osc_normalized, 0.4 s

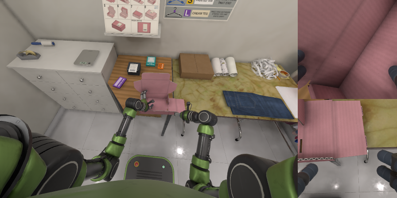R 470 -207 819, 54 -3 -84, 5 -100 7, 81, tips 0 -50 146, 12 48 147, -12 48 147. L 585 52 804, 85 -19 -50, -52 -50 -69, 114, tips 0 66 146, 12 -65 147, -12 -64 147. Base. Camera 98 7 1543, 55 5 -84, 9 -100 0

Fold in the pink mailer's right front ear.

[0.310, 0.069, -0.061, 0.043, 0.160, 0.002, -0.27, 0.000, 0.000, 0.000, 0.000, 0.000, 0.000, 0.000, 0.000, 0.000, 0.000, 0.000, 0.000, 0.000, 0.000, 0.000, -0.99, 0.000, 0.000, 0.000, 0.000, 0.000, 0.000, 0.000, 0.000, 0.000, 0.000, 0.000, 0.000]
